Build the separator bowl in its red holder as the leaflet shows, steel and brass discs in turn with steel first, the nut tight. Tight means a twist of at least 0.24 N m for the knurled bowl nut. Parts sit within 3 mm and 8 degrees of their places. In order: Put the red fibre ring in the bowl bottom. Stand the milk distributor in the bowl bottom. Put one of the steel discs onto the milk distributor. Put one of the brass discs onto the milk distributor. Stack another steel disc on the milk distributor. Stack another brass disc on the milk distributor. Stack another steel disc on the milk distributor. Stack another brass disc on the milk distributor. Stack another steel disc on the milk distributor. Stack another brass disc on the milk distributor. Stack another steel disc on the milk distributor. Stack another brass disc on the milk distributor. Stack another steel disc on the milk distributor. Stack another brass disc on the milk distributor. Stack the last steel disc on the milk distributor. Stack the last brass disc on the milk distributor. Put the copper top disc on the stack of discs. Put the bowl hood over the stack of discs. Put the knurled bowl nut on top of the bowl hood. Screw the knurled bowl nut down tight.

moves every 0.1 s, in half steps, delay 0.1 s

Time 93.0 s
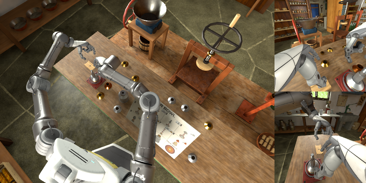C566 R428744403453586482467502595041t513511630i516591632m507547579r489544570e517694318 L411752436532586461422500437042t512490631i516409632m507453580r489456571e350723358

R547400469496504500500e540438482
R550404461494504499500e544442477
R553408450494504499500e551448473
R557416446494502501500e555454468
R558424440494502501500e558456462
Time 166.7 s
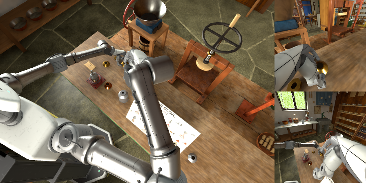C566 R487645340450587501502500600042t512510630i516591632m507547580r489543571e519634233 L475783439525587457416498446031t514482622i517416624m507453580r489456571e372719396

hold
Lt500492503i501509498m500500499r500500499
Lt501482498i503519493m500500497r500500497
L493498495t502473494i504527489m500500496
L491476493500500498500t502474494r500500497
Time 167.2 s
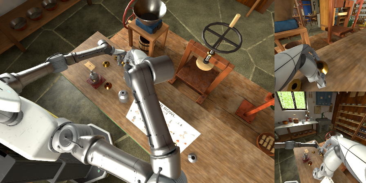C566 R487645340450587501502500600042t512510630i516591632m507547580r489543571e519634233 L476783439525587457416498446030t514481624i517417624m507453579r489456570e373719396

L479448490t502473493m500500497r500500497e446502524
L460424484t502472492m500500497r500500497
L441418478t502471492i504525490m500500497r500500497
L429422473t502471492m500500497r500499497
L422430470t502471492m500500497r500499497
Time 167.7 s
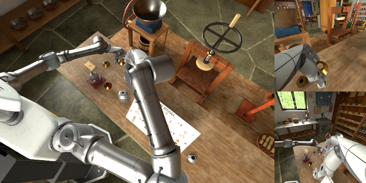C566 R487645341450586501502500600042t512510630i516591632m507547580r489543571e519634233 L468770436526587458416499446030t514482625i516419624m507453573r489456565e355721402

L418438468t502472492m500500497r500499497
L414442469t502472492m500500497
L412446467t502472492m500499498r500499498
L410448465t502472492m500499498
L410452463t502472492m500499499r500499499
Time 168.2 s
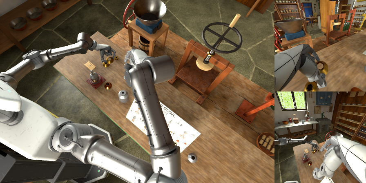C566 R487645341450586501502500600042t512510630i516591632m507547580r489543571e519634233 L447753428526587458416499446030t514482625i516419624m507453569r489455561e329722405

L410454461t502472492m500499499
L409456459t502472491
L413460457t502472491
L419466452t502472491
L437480450t502472492
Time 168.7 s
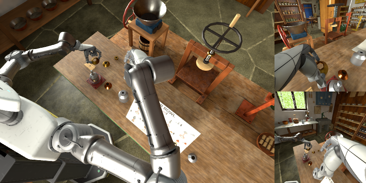C566 R487645340450586501502500600042t512510630i516591632m507547580r489543571e519634233 L424742417526587458416499446031t514482625i516418624m507451568r489454560e305719402

L465498455t502472492
L489506469t502472492
L498504484t501472492
Lt501472492
Lt501472492
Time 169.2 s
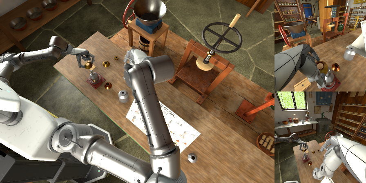C566 R487645341450586501502500600042t512510630i516591632m507547580r489543571e519634233 L415741408526587458416499446031t514482625i516419624m507451568r489454560e296719398

Lt501472492i504525491
L503500490t501472492
L515504472500502500500t501472492
L520524464t501472491
L519554468500502500500t501472491
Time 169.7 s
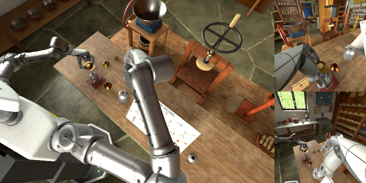C566 R487645341450587501502500600042t512510630i516591632m507547580r489543571e519634233 L417741405525587457415498447031t514482625i516418624m507451568r489454560e297720398

L510570479t501472491
L503566490t501472492
L498558498t501472492
L498548500t501472492
L498532498t500485497i502514496
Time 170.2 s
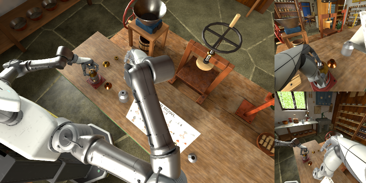C566 R487645341450586501502500600042t512510630i516591632m507547580r489543571e519634233 L420757401525586456415498447031t514482625i516418624m507451568r489454560e299730392

L498516498t500501500i500501500
Lt500501501i500499501
hold
Lt500502502i500498502
Lt499505504i500494505m500501505r500502505
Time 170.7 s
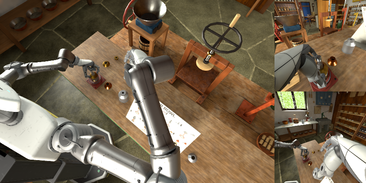C566 R487645340450586501502500600042t512510630i516591632m507547580r489543571e519634233 L420762401525587457415498447032t514483626i516417625m507451568r489454560e299732390

L496488502t499505504i500493506m500502508r500503507
L493468507t499506503i500494505m500501509r500502508
L488450523t499503501m500500506r500501506
L487440546t500501500m500500505r500500504
L495452569t501497497i500502498
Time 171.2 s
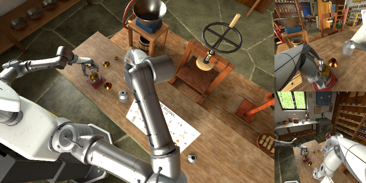C566 R487645340450586501502500600042t512510630i516591632m507547580r489543571e519634233 L419756403525587457415498447042t512490630i516409632m507453577r489457569e298728393

L509482586t501492497i500505500m500500501
L522510592500498500500t500498498i500500499m500500501r500500501
L527528590t500498500i500502500
L531540583t500493499i501509498m500500498r500500498
L533548581502498500500t500501500i500500499m499500500r500499500
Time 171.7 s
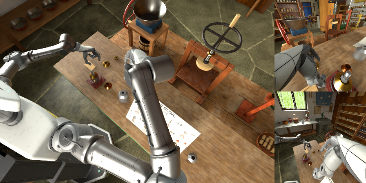C566 R487645341450587501502500600042t512510630i516591632m507547580r489543571e519634233 L422753425525586456415498447036t513485628i516411631m507453580r489457571e306720402

L534554573t500496500i501503500m500500499r500500499
L533560565502496500500t499506500i499495499m500500501r500500501
L529558545
L520548520m500500501r500500501
L510532503i500499499
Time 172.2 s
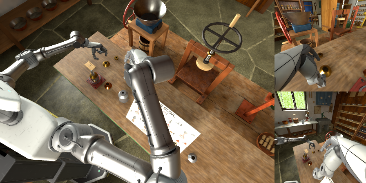C566 R487645341450587501502500600042t512510630i516591632m507547580r489543571e519634233 L431768444526586456416498446036t513485628i516413630m507453580r489457571e323722405

L504514498
hold
hold
hold
hold
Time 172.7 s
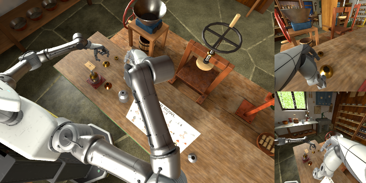C566 R487645340450586501502500600042t512510630i516591632m507547580r489543571e519634233 L433772445526587457416498445038t513487628i516412629m507453580r489456571e325723404

B500499500
B498493500
B495481500
B491467500
B489455499
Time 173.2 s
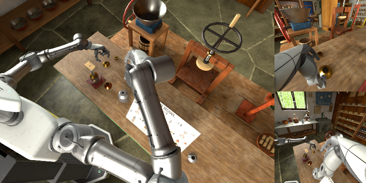C566 R488645339450587501502501600042t512510630i516591632m507547580r489543571e522634230 L435773443526586457416498445038t513487628i516412629m507453580r489456571e328723401

B487447499
B485443499
L498500500 B485442499
B486445499
B488452499
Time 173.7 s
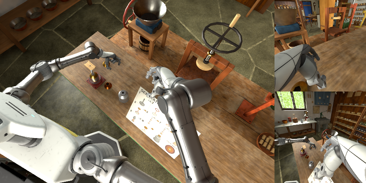C566 R512645319450586501503500600042t512510630i516591632m507547580r489543571e543634211 L459772423526587457416498446038t513487628i516412629m507453580r489456571e350723383

B490462499
B493474500
B497488500
hold
hold
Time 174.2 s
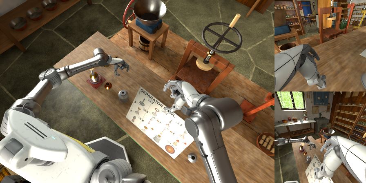C566 R527645306449586501503500600042t512510630i516591632m507547580r489543571e558634199 L473772411525587457416498446038t513487628i516412629m507453580r489456571e364723371

hold
hold
hold
hold
hold
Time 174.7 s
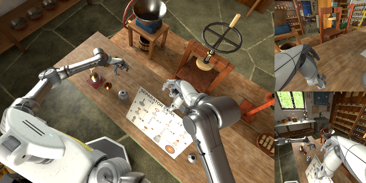C566 R526645307450586501503500600042t512510630i516591632m507547580r489543571e557634199 L473772411526587457416498446038t513487628i516412629m507453580r489456571e364723371

hold
R503496512496502498500 L489482509
R512494521489502495500 L480466520
R515494525479506492500 L466458538
R513496527471508489500 L451462551
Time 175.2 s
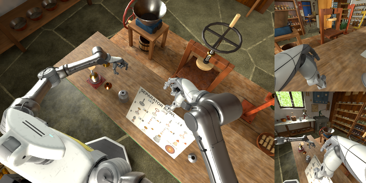C566 R528645309451587499504504600042t512510630i516591632m507547580r489543571e558633203 L471769413526587457416498446038t513487628i516412629m507453580r489456571e363722372

R513498533467508487500 L436472559
R518500540465508488500t501502498i500498498 L430482562
R529504551465508488500t500504500i500497500 L426494562
R540510560467508487500t501512499i501488499m500500498r500500498 L426502562
R552520571469506487500t500502499i500499500m500501500r500500501e500480617 L426510560
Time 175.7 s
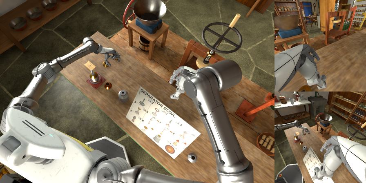C566 R534645318458587475513533594039t513512629i517589631m507547580r489543571e563627226 L455763429526587457416498446038t513487628i516412629m507453580r489456571e358715375

R558528578471506489500t500508498i500493498m500500498r500500499e494486619 L428514558
R563536580479504492500t500513497i501488497m500500497r500500497e493498611 L431522551
R564544576485502493500t501518497i502482496r500500497 L438526543
R565550568492500497500t498492501i499508500m500500502r500500502 L458530522
R567556563496500498500t498487501i499506496 L481528506
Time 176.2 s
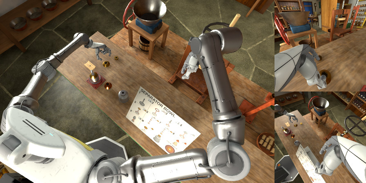C566 R550653338463582456520553583014t516529627i518572628m507547577r489543568e562625254 L436769444526586457416498446038t513487628i516412629m507453580r489456571e360711377

R568564557t499493495i498509496 L494516497
R566568553504498500500t499495498i499505498 L500504496
R565572546508496501500t499495501i499509504
R564578540510496501500t499495502i500507504e495540551
R563584530510496503500t499497501
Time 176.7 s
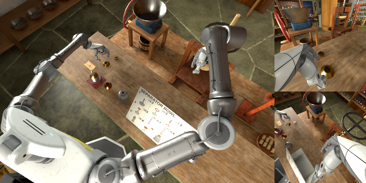C566 R568670354463581455518554582033t514516626i516585627m507547580r489543571e561634272 L434773446526587457416498446038t513487628i516412629m507453580r489456571e362712377

R560586520512496503500
R559592508514494503500
R558594498517494504500
R553596486519494506500
R548596475519494504500
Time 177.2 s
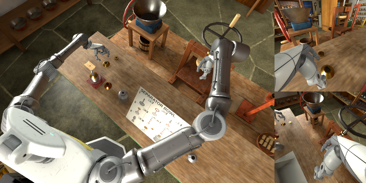C566 R585694360461584462512545588038t513514627i516588629m507547580r489543571e562647278 L434773446526587457416498446038t513487628i516412629m507453580r489456571e362712377

R544594461517496504500e517550474
R539592452517496506500
R532586442517494506500
R527584433517494504500
R520578425517496504500
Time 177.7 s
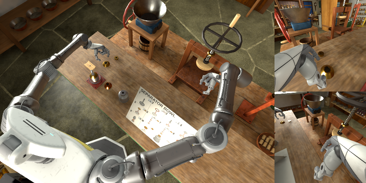C566 R596720350458587473504532595038t513513627i516588629m507547580r489543571e568661268 L434773445526587457416498446038t513487628i516412629m507453580r489456571e362712377

R516574418515496505500
R513568414513496505500e512532438
R509564411513496505500e508524439
R504560407513496505500e506520437
R502556403511496505500
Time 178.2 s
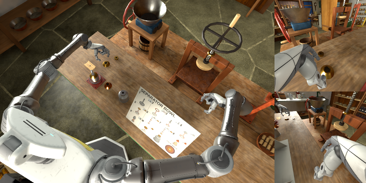C566 R601740329455588483499519598038t513513627i516588629m507547580r489543571e573670247 L434773445526587457416498446038t513487628i516412629m507453580r489456571e362712377

R500550401510496503500
R496546400510496503500
R491544398509498505500
R491542398507498505500
R489538397506498503500
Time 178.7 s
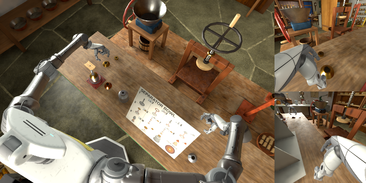C566 R601755303453587490496509600038t513513627i516588629m507547580r489543571e572673228 L434773445526587457416498446038t513487628i516412629m507453580r489456571e362712377

R487536395506498501500
R483532395504498502500
R481532397504498504500e486512447 Le510498501
R480532400e482522442
R476532406502498502500e482518446
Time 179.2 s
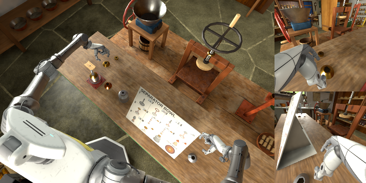C566 R598765275451587494494503600038t513513627i516588629m507547580r489543571e569673211 L434773445526587457416498446038t513487628i516412629m507453580r489456571e362712377

R476528428e486518459
R479524454e489520473 Le506496503
R488512479
R493504493
hold
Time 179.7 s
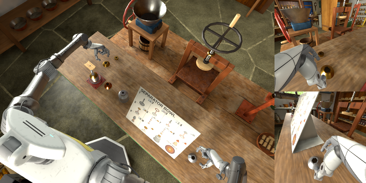C566 R593772259451587495493502600038t513513627i516588629m507547580r489543571e566676201 L434773446526587457416498446038t513487628i516412629m507453580r489456571e362711378

hold
R490512501
R482528502500498500500e495536494
R476538500e495542494
R476540499
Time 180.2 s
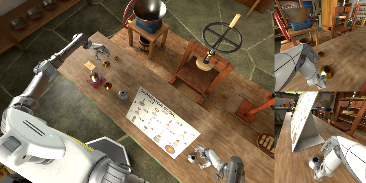C566 R592776259450587494492502600038t513513627i516588629m507547580r489543571e565679200 L434773445526587457416498446038t513487628i516412629m507453580r489456571e362711378

R478532498
R480524498t501502498i500498498
R488514499t501505495i500495495
R492514497i500495496
Rt501504497i500494497
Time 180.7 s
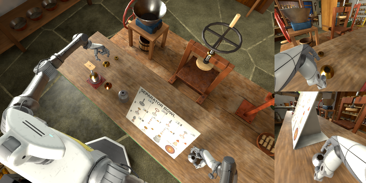C566 R587783259451587494492502600036t514515625i517587626m507547580r489543571e564684199 L433773445526587457416498446038t513487628i516412629m507453580r489456571e362711378

Ri500494499
Rt500502500i500494500
R498504496t499503504i500494500
Rt500514502i501485496m500500497r500500497
R498502496t501524498i503476492
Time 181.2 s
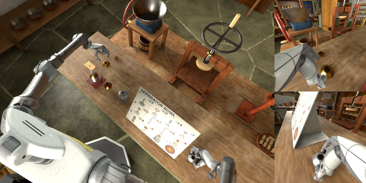C566 R587783259450587494492502600031t514517622i517583624m507547580r489543571e564684199 L434773445526587457416498446038t513487628i516412629m507453580r489456571e362711378

R496484496t502527495i505473489m500500496r500500497
R495456494t502527493m500500497r500500497
R496422496t503529491i505474489m500500497r500500497e496450480
R495400494500498500500t503529491i504474490m500500497r500500497e491440475
R493394495500486500500t502529491i503474490m500500497r500501497e495442486
